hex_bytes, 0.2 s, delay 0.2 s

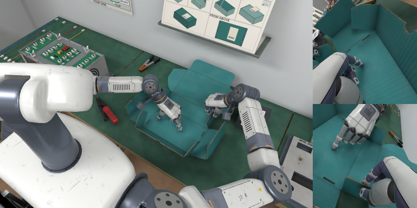R 201 836 625, 4 100 5, -79 0 61, 0, tips 14 42 123, 16 54 125, 6 44 67, -10 39 58, -21 39 53. L 20 900 629, 1 100 0, -83 1 55, 72, tips 15 14 122, 17 -103 125, 6 -43 75, -10 -40 66, -22 -39 60. Base. Camera 913, -4 77 64, 100 5 0

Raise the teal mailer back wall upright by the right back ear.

90D7F88258007857F2FFF80080080080080080080080080080080080080080080080080080080080080067E8008008007F37FB80C800800800800800800800800800800800800
